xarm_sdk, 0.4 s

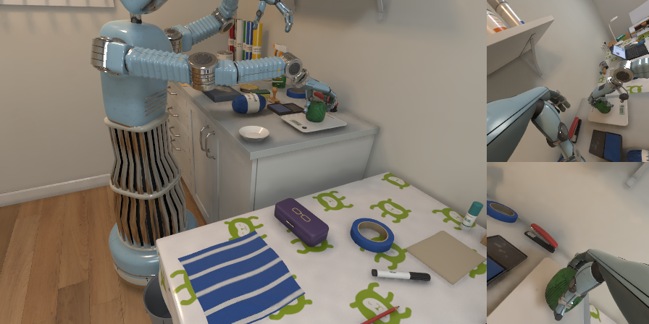R 727 164 966, -1 4 -100, 70 72 3, 76, tips 16 42 128, 25 133 127, 6 135 127, -11 129 122, -27 131 106. L 496 271 1236, 0 0 -100, -100 0 0, 108, tips 16 -23 126, 25 -155 127, 6 -155 127, -11 -156 122, -28 -156 103. Camera 796 -953 1334, -26 82 -50, 94 33 4
right.set_servo_cartesian([727.0, 163.6, 965.8, 178.5, -2.1, 135.8])
right.set_gripper_position(595)
right.move_thumb(16.1, 41.7, 127.6)
right.move_index(24.8, 133.1, 127.1)
right.move_middle(6.1, 134.5, 127.0)
right.move_ring(-11.1, 128.5, 122.2)
right.move_little(-27.3, 130.9, 105.7)
left.set_servo_cartesian([496.2, 271.2, 1236.1, 179.9, 0.0, -89.9])
left.set_gripper_position(850)
left.move_thumb(16.1, -22.8, 126.3)
left.move_index(24.9, -155.2, 127.3)
left.move_middle(6.5, -155.1, 127.3)
left.move_ring(-11.3, -155.9, 122.4)
left.move_little(-27.9, -155.8, 103.0)

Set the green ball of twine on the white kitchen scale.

right.set_servo_cartesian([727.2, 163.7, 967.8, 178.6, -2.1, 135.8])
right.set_gripper_position(719)
right.move_thumb(16.0, 32.9, 128.1)
right.move_index(25.1, 144.4, 127.1)
right.move_middle(6.1, 145.7, 127.1)
right.move_ring(-11.1, 140.9, 122.2)
right.move_little(-27.3, 143.4, 106.3)
left.set_servo_cartesian([496.2, 271.0, 1236.0, 179.9, 0.0, -89.9])
